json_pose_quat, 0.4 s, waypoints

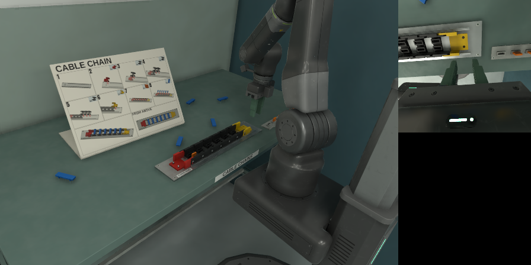R 340 -157 93, 0 1 -100, 10 -99 -1, 30. Base. Camera -262 686 593, 63 -59 -52, -65 -76 8
{"arm": {"position": [0.340, -0.157, 0.093], "rotation": [0.007, -0.999, -0.051, -0.001], "gripper": 0.030}, "base": [0.000, 0.000, 0.000]}

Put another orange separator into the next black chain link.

{"arm": {"position": [0.346, -0.300, 0.063], "rotation": [0.000, -0.999, -0.052, 0.000]}}
